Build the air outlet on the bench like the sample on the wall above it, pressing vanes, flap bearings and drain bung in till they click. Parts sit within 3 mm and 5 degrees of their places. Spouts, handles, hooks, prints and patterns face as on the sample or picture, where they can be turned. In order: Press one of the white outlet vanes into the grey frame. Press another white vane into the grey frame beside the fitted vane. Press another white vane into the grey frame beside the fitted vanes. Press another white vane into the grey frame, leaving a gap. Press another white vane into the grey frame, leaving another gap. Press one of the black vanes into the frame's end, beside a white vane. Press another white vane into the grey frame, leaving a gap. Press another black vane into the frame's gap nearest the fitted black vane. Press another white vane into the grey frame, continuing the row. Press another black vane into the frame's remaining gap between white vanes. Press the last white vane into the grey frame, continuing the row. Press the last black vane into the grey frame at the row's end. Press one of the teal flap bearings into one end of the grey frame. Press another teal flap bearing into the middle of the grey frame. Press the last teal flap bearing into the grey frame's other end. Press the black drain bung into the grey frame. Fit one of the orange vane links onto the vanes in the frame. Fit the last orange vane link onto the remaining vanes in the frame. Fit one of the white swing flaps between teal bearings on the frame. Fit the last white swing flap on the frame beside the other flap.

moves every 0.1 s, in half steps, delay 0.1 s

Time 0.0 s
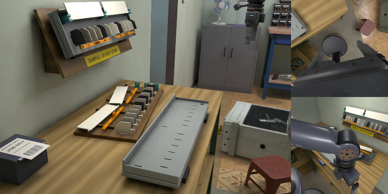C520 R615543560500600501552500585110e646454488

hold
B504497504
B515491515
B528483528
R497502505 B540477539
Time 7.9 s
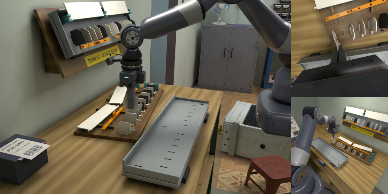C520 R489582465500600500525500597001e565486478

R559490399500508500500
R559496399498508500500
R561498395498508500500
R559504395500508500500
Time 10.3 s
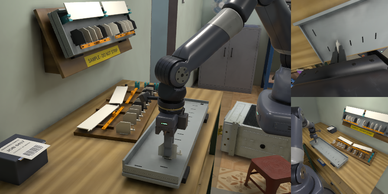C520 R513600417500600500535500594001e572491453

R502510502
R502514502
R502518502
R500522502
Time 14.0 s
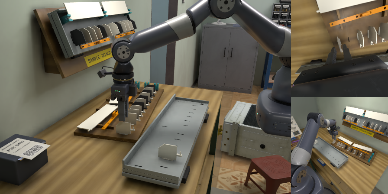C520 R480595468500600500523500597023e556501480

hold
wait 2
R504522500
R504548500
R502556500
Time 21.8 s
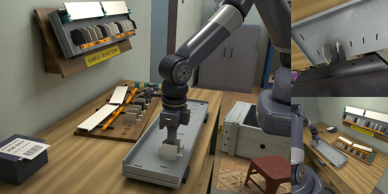C520 R517600427500600500534500594001e573486458

hold
R502494500
R502474500
R500452504
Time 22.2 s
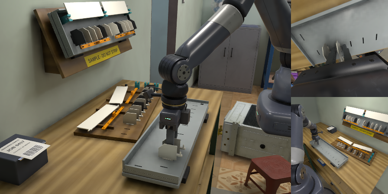C520 R517599427500600500534500594023e574485458

R491438520
R480436543
R462454570500498500500
R449474594500496500500
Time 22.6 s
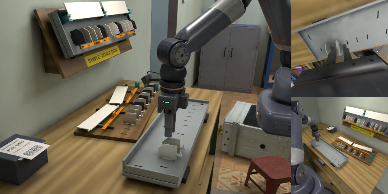C520 R513586433500600500534500594023e576480465

R445490605500494500500
R445496607500492500500
R445500605500492500500
R445500605502492500500
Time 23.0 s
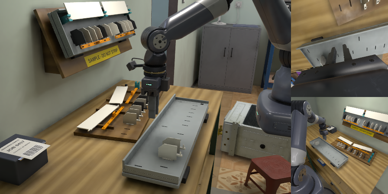C520 R501585456500600499529501596023e570482476

R445502605502492502500
R447508603500492502500
R453520594
R462532574500498500500
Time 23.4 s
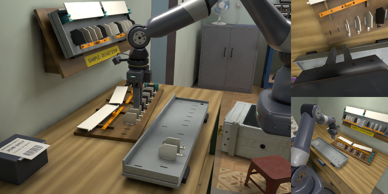C520 R489586478500600499524501597023e562489486

R476542549
R489542525
R498524508
hold
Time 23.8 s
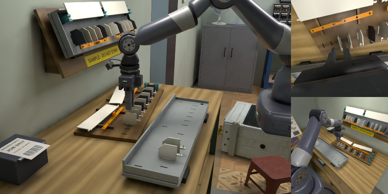C520 R484595487500600500523500597023e558495490

R502498500
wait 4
R504498500
hold
hold
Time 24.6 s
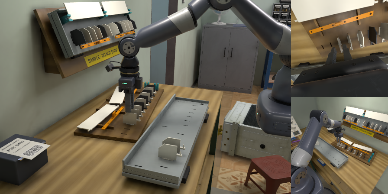C520 R484595487500600500523500597023e558495490

hold
R504522500
R504546500
R504554500
R502546502
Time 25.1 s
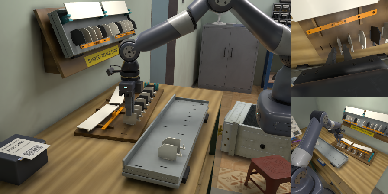C520 R484602487500600500523500597023e556499489

R504526502
hold
hold
R502498500
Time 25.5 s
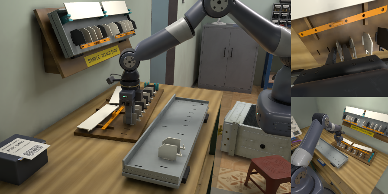C520 R484607487500600500523500597023e555501490

R502498500500500500477
hold
hold
hold
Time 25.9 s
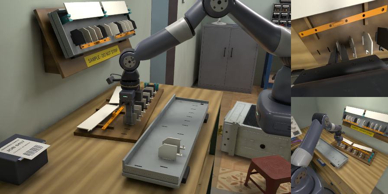C520 R484607487500600500523500597003e555501489

hold
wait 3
R502484500
R502466500
R504440496
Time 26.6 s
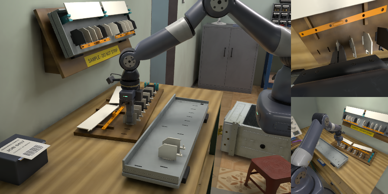C520 R484605487500600500523500597001e556499489

R510422491
R526410467
R543412442500502500500
R560436419500506500500
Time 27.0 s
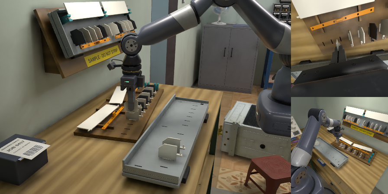C520 R488588482500600500523500597001e564487486

R573462406500508500500
R575484400500508500500
R575494398500510498500
R577504396500510498500
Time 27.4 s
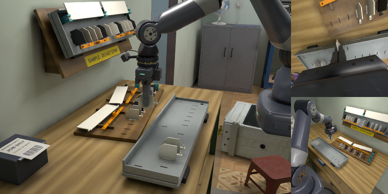C520 R503581461500600500529500596001e574477476

R575514402500508500500
R564532413
R552552430
R530560461
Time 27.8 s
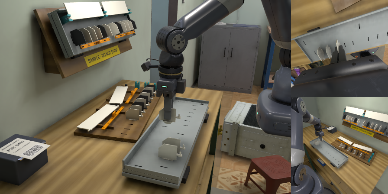C520 R516585442500600501534499594001e579476468

R515554485
R504530498
R502510500
hold
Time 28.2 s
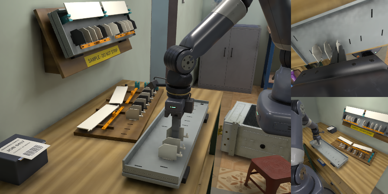C520 R520596436500600500533500594001e576480463

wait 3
R500498502
R500498504
hold
hold
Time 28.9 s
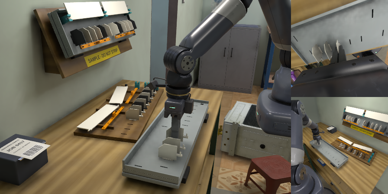C520 R520596436500600500533500594001e576480463

hold
R502502500500502500500
R502506500
R502508500
R502510500498500500500
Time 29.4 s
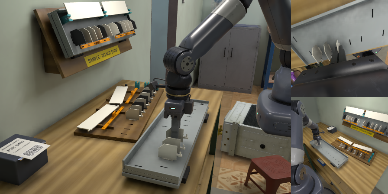C520 R520597436500600500534500594001e576481463

R502510500
R502510502
R502510502
R502510502
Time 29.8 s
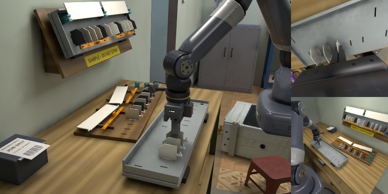C520 R520600436500600500534500594001e575482463

R502510502
R502516502
R502518502
R502524502
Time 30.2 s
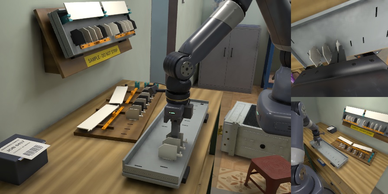C520 R520600436500600499534501594001e574482463

R502528502
R500500500
hold
hold
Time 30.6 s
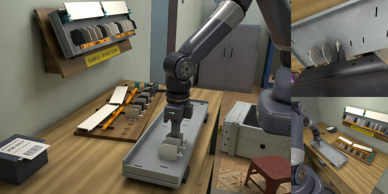C520 R520600436500600500534500594001e574482463

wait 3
R502498502
R502496502
hold
hold
R502496500500500500522
R502498500
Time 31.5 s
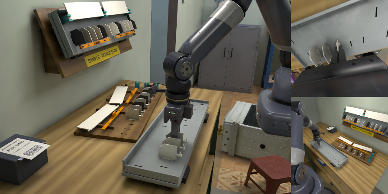C520 R520600436500600500534500594001e575482463

hold
R502494502
R502474502
R500452504
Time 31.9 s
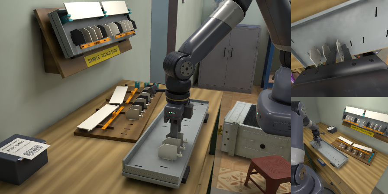C520 R520599436500600500534500594023e575481463

R489436521
R478436545
R462456572500498500500
R449476592500496500500
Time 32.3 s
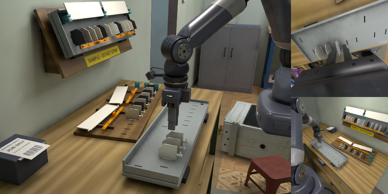C520 R518587441500600500534500594023e578476468

R445492603500494500500
R443498605500492500500
R443500607502492500500
R443500605502492502500
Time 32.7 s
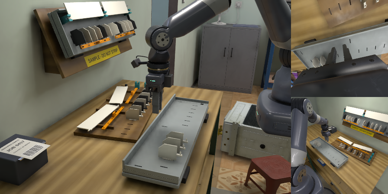C520 R504585465500600499529501596023e572479481

R443502605500492502500
R447508601500492500500
R451522594
R460534578502496502500
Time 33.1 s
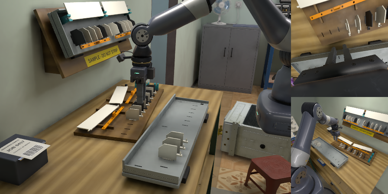C520 R492586488501600500524500597023e564487491

R476542549
R489540523
R498524508
R500506502
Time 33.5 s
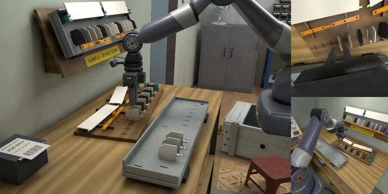C520 R487595497500600500522500597023e559493495

hold
hold
R504524500
R504548502
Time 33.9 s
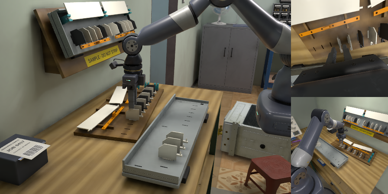C520 R486596497499600500523500597023e559494495

R504554502
R502544500
R502526500
hold
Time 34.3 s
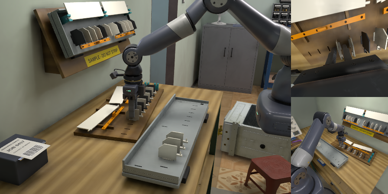C520 R487607497500600500523500597023e556499495

hold
hold
R502498500500500500477
hold
hold
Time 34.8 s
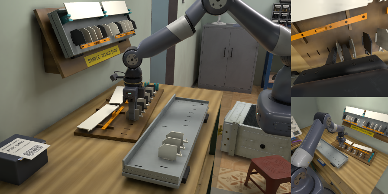C520 R487607497500600500523500597018e556499495

hold
hold
hold
hold
hold
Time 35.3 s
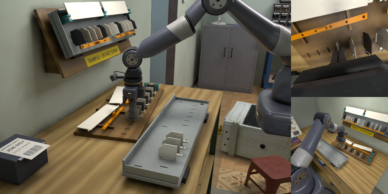C520 R487607497500600500523500597001e556499495

R502484500
R502466500
R504444498
R510428493
R527414475498502500500
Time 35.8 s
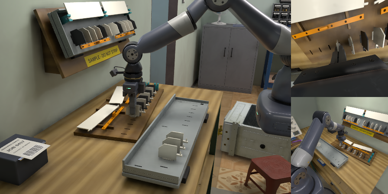C520 R487599497500600500523500597001e559493494

R546412456498504500500
R567430435500506500500
R580458420500508498500
R586482414500508498500
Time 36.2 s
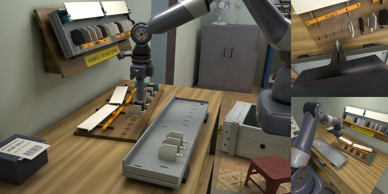C520 R498583485499600500526500597001e572478488

R588494412500510500500
R591504410500510500500
R584516416500508500500
R574536428
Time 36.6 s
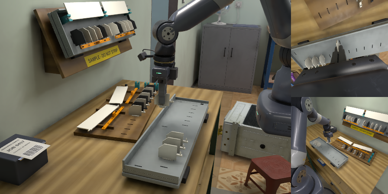C520 R517582466499600500533500595001e582470479

R557554445
R534560468
R515552489
R504530500
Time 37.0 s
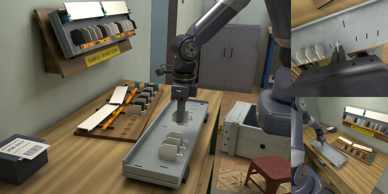C520 R527594455499600501534500594001e580473473

hold
hold
R502498502
hold
R500504502500502500500
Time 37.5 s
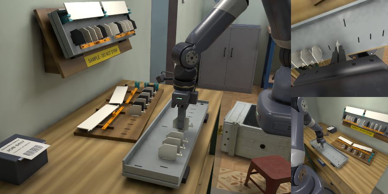C520 R527596455500600500534500594001e579474473

R500508502
R502510502
R502510502
R502510502
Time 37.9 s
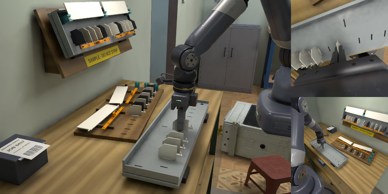C520 R527599455500600500534500594001e578475472

R502510502
R502510502
R502510502
R502514502
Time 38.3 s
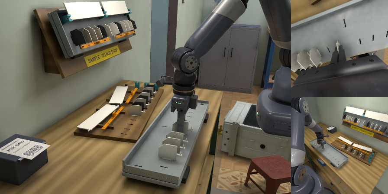C520 R527600455500600500534500594001e577476472

R502518502
R502522502
R502526502500500500500
R500500500
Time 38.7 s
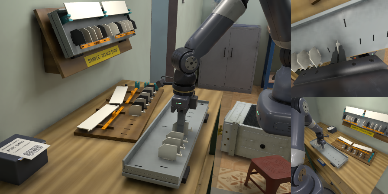C520 R527600455499600500534500594001e577476472

R500500502
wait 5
R502498502
R502496502
hold
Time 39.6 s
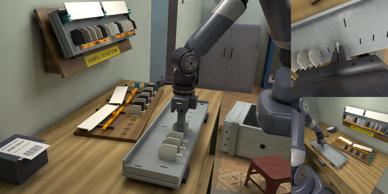C520 R527600455500600500534500594001e577476472

hold
R502498502500500500522
hold
hold
R500492500
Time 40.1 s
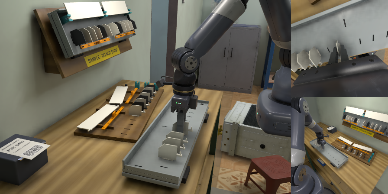C520 R527600455500600500534500594020e577476472

R500470500
R498448506
R483436527
R463438552
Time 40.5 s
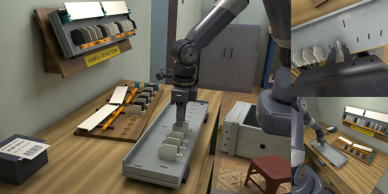C520 R526593456500600500534500594023e580473474

R446458577500496500500
R431478597500494500500
R425494604500492500500
R423498606500490500500
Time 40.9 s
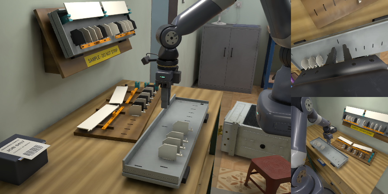C520 R513585474500600500531500595023e579472482

R425502604500490500500
R427506604502490500500
R433518597502492500500
R442532581
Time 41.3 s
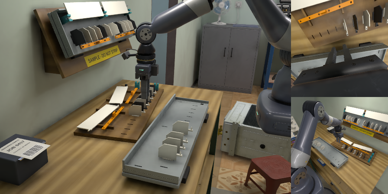C520 R494587499501600500524500597023e566484496

R463544552500498502500
R483546525
R496528510
R500508502
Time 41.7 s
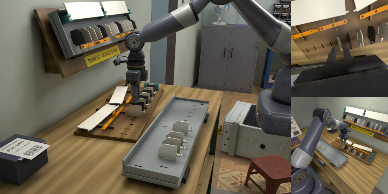C520 R489595507500600500523500597023e560492500

hold
hold
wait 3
R502498498
hold
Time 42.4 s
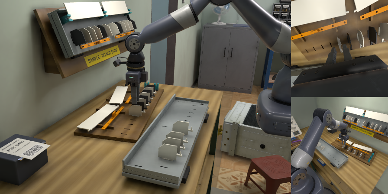C520 R489595507500600500523500597023e560492500

hold
hold
R504524500
R504548500
R504554500
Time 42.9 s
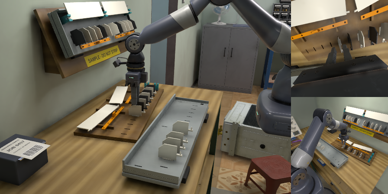C520 R489597507500600500523500597023e560493500

R502544500
R502526500
hold
hold
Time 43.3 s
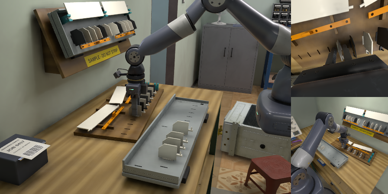C520 R489607507500600500523500597023e557498500

R502496502500500500477
R502498504
hold
hold
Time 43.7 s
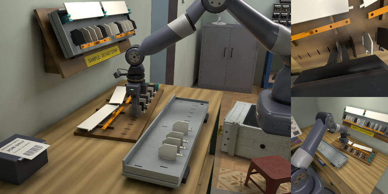C520 R489607507500600500523500597006e557498500

hold
hold
hold
R502484500
R504468500
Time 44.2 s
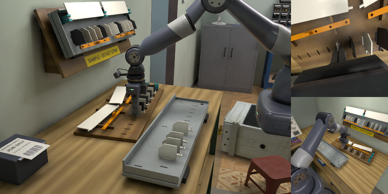C520 R489607507500600500523500597001e557498500

R506446498
R510428495
R527414479500502500500
R550414462
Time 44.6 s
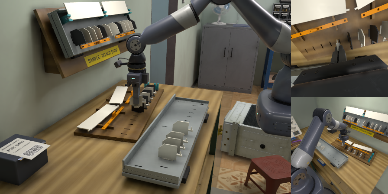C520 R492592505500600500523500597001e563488498

R571432445500504500500
R587458434500508500500
R594480429500510500500
R598492425500510498500
